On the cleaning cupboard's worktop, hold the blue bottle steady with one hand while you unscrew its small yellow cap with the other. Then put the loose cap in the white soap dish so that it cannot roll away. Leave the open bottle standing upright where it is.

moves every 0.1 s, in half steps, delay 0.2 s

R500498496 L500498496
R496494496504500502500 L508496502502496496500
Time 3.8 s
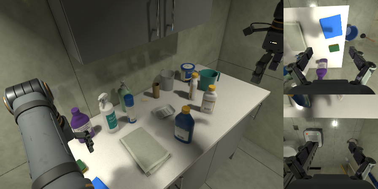C537 R591578362500600500581500558106e641476314 L439604312500600500419500442106e486558246

R487488498510502507500 L518492509505492491500
R476480499519502516500 L538482522509484482500
R466474501527504523500 L559474534514478473500
R456474502535504529500 L581466548517468462500
R452474502537506532500 L595460560517462453500
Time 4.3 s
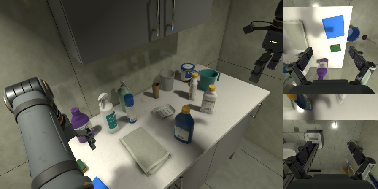C537 R590577363498600503582500558106e643477313 L440604313503600501420503440106e486557246

R447478502539506533500 L603456566516458446500
R446482504540506532500 L609452569515456440500
R446484504541506530500e559682490 L611450570511456438500
R446484504540506527500e541668490 L611450568507456434500
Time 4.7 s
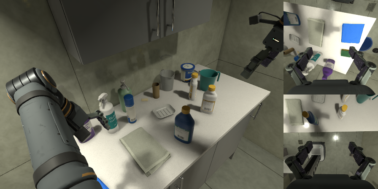C537 R581573364480595525583503555106e658490310 L456598323527595514440528426106e486555248

R449482503537506525500e518676487 L603450561503460437500
R457482501531506518500 L592454553500464442500
R458482499524506514460 L579458547499468448500
R456478498520506513460 L582458546494468445500
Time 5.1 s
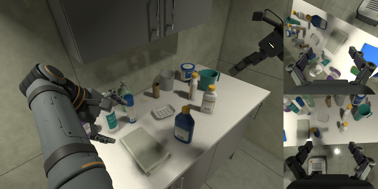C537 R572570365467582547585504553106e666518308 L475590335554579529475548416106e488554250

R451474500521506511460 L592454553491468437500
R445464499520506510500 L601450558486466430500
R438456498517508506463 L603446559483466427500
R432444497512508504500 L600446555480470425500
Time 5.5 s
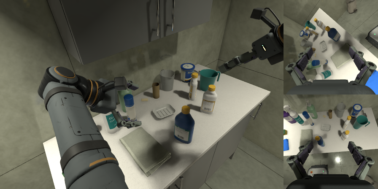C537 R564567366462572558586504551100e657552303 L490582344570560539507548412106e491554252

R427434494509508500500 L595448551479474427500
R420422493505506498500 L584454543478480433500
R417414491502506496500 L572460534480484443500
R423414492498506495500 L555470524484488456500
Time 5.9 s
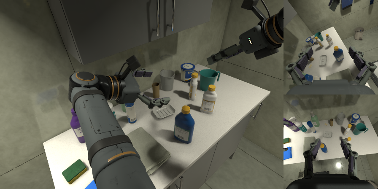C537 R553558366462566565588503547062e622578297 L507574355582532547540526412106e497554255

R432420492497506492500 L541476516489492470500
R447434493 L526484506494496481500
R461448494498502495500
R478468495
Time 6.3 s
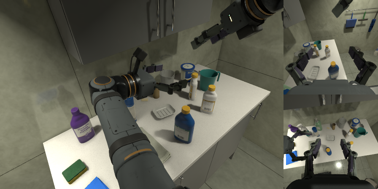C537 R541546366465566566589502545063e582576293 L517569360585514551551505414106e502555256

R488482496
L502498496
hold
hold
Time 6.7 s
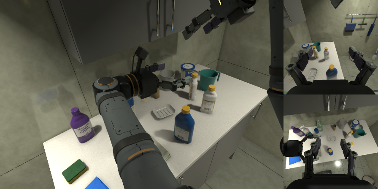C537 R534538365468568566590500543063e571569292 L519567361585510552552500415106e502555256

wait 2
R502498496
L502494492
R503496495 L503494490
hold
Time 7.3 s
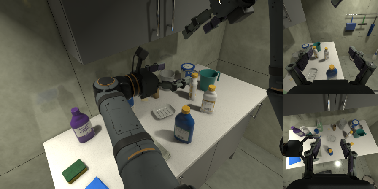C537 R534538365468568566590500543063e570569292 L519567361585510552552500415106e502554256

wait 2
R499498497
hold
R499502497 L502500496
R502508496e499508502 L502506496e497506501
R502518496e499520502 L502518496e497518501
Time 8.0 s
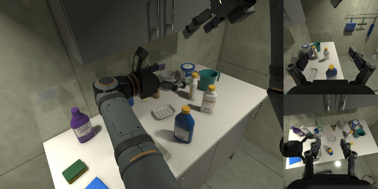C537 R534537365468568566590500543063e570569292 L519567361585510552552500415106e503556256

R502530496e498532504 L502530496e497532501
R499540497e498542504 L500540496e496540503
R499552497e501550503 L500550496e496546503
R499560497e504558497 L500558496e496550503
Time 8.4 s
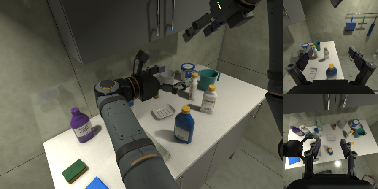C537 R534540365468568566590500543063e570572292 L519570361585510552552500415106e503559256

R501566498e504562496 L502564496e495550502
R502562496e504560497 L502562496e496550503
R502560496e503558499 L502560496e496550503
R502556496e500556500 L500556496e496550503
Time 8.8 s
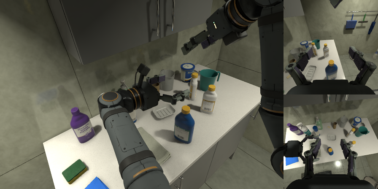C537 R534551365468568566590500543063e570582291 L519580361585510552552500415106e503568256

R499554497e500554500 L500554496e496550503
R499554497e499554502 L500552496e496550503
R499554497e501554503 L502552496e497550501
R501554498e501554503 L502554496e497552501
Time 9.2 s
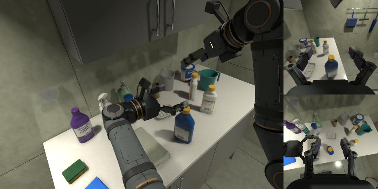C537 R534560365468568566590500543063e571593291 L519589361585510552552500415106e503577256

R501554498e501554503 L502554496e497552501
R501554498e501554503 L502554496e497552501
R502554496e500554500 L500554496e497552501
R500554496e500554500 L500554496e497550501
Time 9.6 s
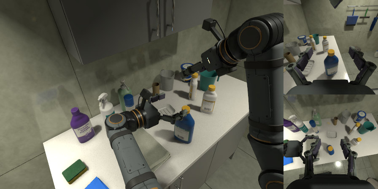C537 R534570365468568566590500543063e571602291 L519599361585510552552500415106e503587256

R500552496e499554502 L500552496e497550501
R499552497e498552504 L502550496e497552501
R501552498e500554504 L502550496e497552501
R501556498e502556501 L502554496e497552501
